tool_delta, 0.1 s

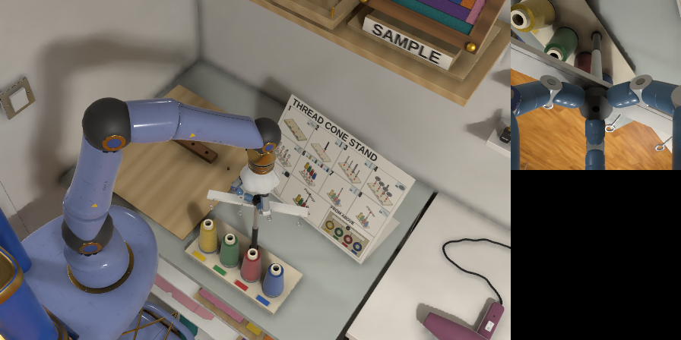R 54 1174 769, -1 100 -1, 97 0 -22, 22, tips 0 -19 132, 17 9 132, -17 9 132. Base. Camera 1439, 3 80 59, 100 -4 0

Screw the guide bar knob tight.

R500500500500500555485t500509495i486493491m513493491 B500500500
